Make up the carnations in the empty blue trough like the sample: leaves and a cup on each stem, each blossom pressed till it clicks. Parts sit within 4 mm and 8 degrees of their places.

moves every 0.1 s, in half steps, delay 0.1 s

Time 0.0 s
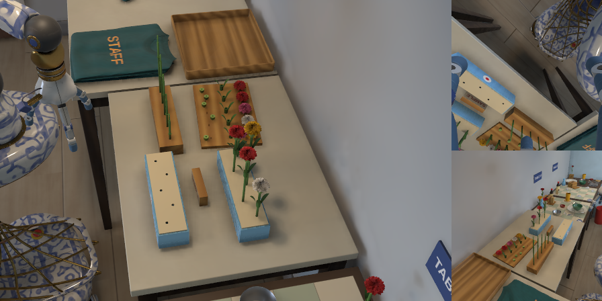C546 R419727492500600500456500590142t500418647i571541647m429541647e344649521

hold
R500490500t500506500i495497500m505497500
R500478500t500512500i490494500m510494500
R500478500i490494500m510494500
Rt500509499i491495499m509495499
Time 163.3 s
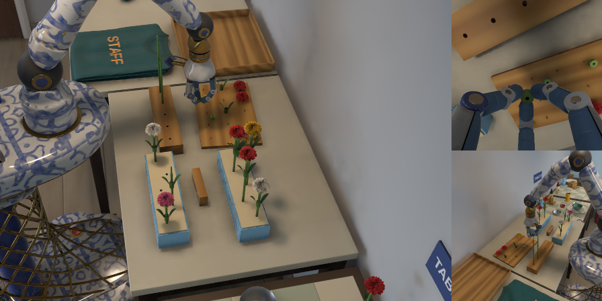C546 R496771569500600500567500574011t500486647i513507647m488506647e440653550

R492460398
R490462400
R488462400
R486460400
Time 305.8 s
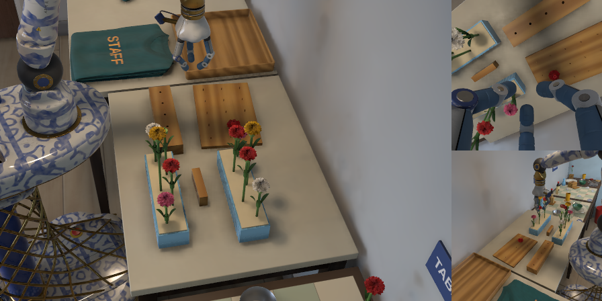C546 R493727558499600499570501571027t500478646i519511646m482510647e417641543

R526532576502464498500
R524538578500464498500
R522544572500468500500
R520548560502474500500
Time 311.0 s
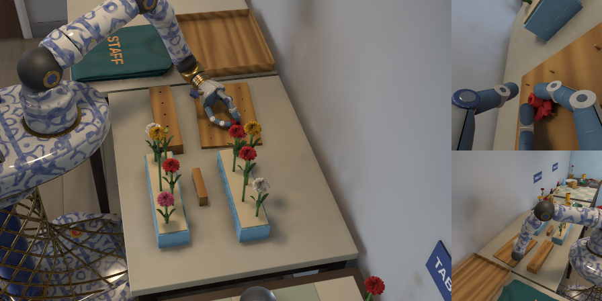C546 R522793572563530428481595523021t500480646i516509646m485509646e454702594

Rt500499501
hold
hold
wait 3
Rt500501500m501500500
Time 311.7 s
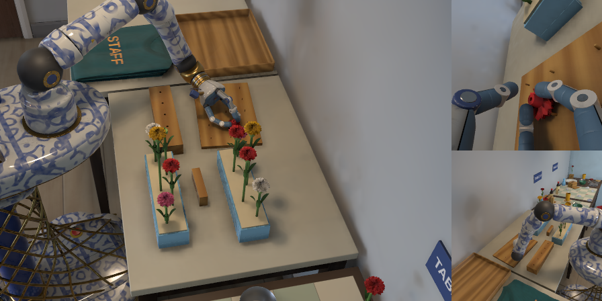C546 R522793572563530428480595523024t500480647i517510646m483509647e454702594

Rt500503500i498499500m502500500
Rt500504498i496498498m505498498
Rt500505498i494497498m506497497
hold
Rm504498499
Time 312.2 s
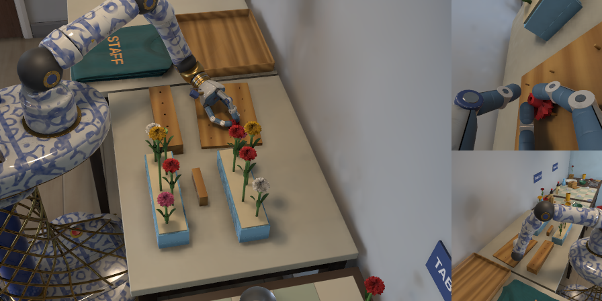C546 R522793572563530428480595523015t500485645i514507645m487507645e454702594

hold
Rm503499499
hold
hold
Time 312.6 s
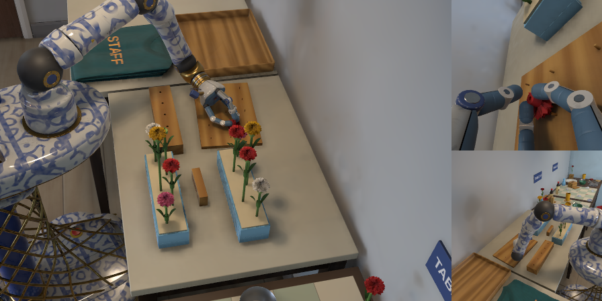C546 R522793572563530428480595523013t500486645i514507645m488507645e454702594

hold
hold
hold
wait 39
R500488498
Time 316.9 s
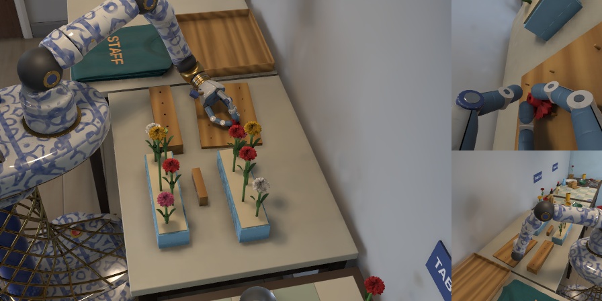C546 R522793572563530428480595523013t500486645i514507645m488506645e454702594

R500474498
R500462500
R500454500
R500450500
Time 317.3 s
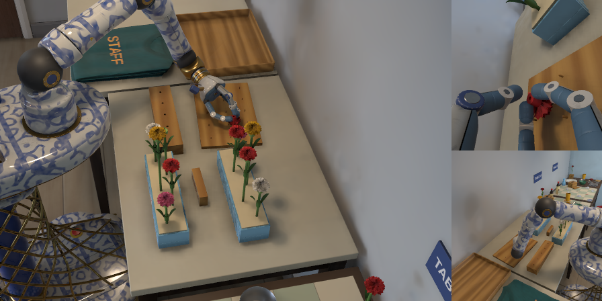C546 R522787572563530428480595523013t500486645i514507645m488506645e453698593

R500450500
R500456500
R500464498
R500480498
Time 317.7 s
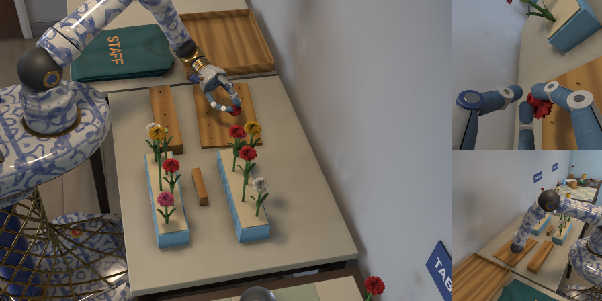C546 R522777572563530429480595523013t500486645i514507645m488506645e450689591

hold
hold
hold
hold
R498500500502502496500
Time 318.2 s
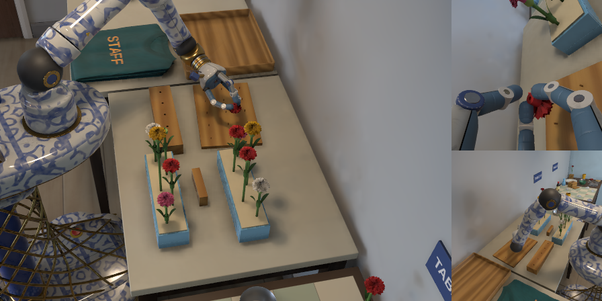C546 R522776572563530428480595522013t500486645i514507645m488506645e450687590

R494498502506506492500
R488498506512510486500
R480498508520516476500
R474498510528522468500e480502520
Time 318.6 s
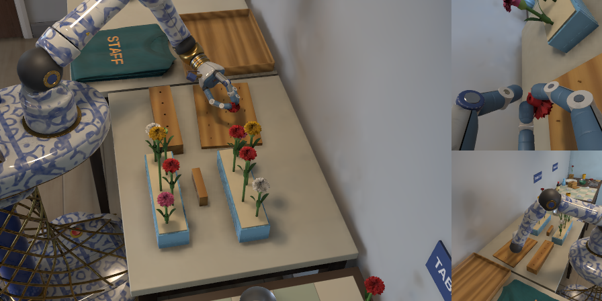C546 R519776573561530426493594532013t500486645i514507645m488506645e449688592

R468496514534526460500e470500528
R460496518538530452500e466500530
R454496520542536444500e462502530
R452496524546540438500e458502532
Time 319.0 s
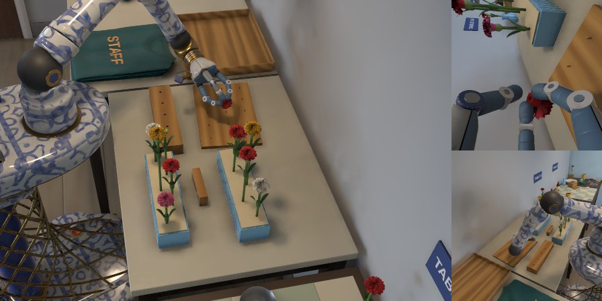C546 R512775576556531423527581552013t500486645i514507645m488506645e443687596

R446496530550542432500e454500532
R442498534554546426500e450500532
R438500538554548422500e446502530
R434500542554550420500e444500528
